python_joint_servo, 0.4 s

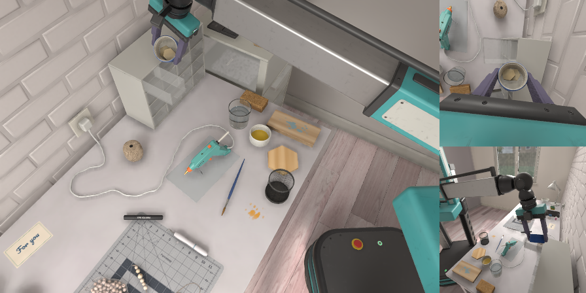R joints -56 100 347 -2 -79 95, 586 783 306, 23 27 -94, 59 73 35, 73. Torso joints 581. Camera -147 662 906, 55 -3 -84, -4 -100 1
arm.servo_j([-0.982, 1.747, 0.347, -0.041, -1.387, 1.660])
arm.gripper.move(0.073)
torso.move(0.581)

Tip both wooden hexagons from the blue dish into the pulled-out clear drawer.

arm.servo_j([-1.045, 1.730, 0.330, -0.258, -1.322, 1.700])
arm.gripper.move(0.063)
